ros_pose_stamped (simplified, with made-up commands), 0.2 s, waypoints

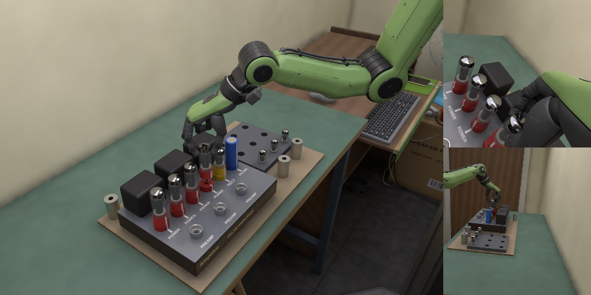R 534 -224 175, 4 7 -100, 95 -32 1, 22, tips 15 28 124, 24 65 125, 6 64 125, -10 43 56. Base. Camera 635 435 653, -17 -80 -58, -98 21 -1
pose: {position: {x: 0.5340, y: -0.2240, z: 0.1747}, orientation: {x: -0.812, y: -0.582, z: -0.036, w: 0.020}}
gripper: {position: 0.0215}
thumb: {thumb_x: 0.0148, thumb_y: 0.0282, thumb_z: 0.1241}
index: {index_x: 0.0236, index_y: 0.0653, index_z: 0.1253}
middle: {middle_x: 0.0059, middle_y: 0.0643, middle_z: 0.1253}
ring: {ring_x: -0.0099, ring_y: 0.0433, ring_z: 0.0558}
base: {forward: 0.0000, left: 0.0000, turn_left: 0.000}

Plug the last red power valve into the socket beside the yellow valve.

pose: {position: {x: 0.5336, y: -0.2241, z: 0.1669}, orientation: {x: -0.812, y: -0.582, z: -0.036, w: 0.019}}
gripper: {position: 0.0066}
thumb: {thumb_x: 0.0164, thumb_y: 0.0443, thumb_z: 0.1195}
index: {index_x: 0.0226, index_y: 0.0581, index_z: 0.1233}
middle: {middle_x: 0.0058, middle_y: 0.0568, middle_z: 0.1223}
ring: {ring_x: -0.0099, ring_y: 0.0434, ring_z: 0.0558}
